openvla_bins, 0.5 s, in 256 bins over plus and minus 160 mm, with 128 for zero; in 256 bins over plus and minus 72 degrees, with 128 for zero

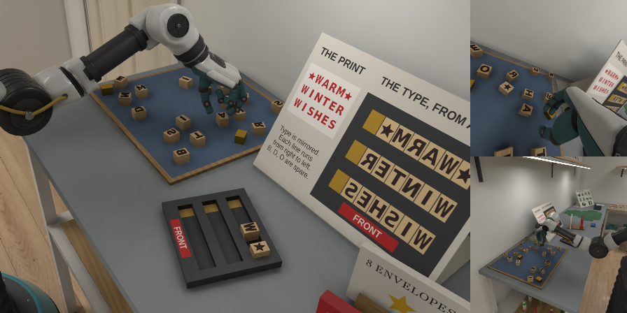R -33 -106 1063, -6 80 60, 99 -4 16, 29, tips 15 25 125, 23 69 126, 6 69 125, -10 40 66, -22 39 60. Base. Camera 635, 6 -80 -60

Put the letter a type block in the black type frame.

126 126 130 128 128 128 76 128 128 128 128 128 128 128 128 128 128 128 128 128 128 128 125 112 132
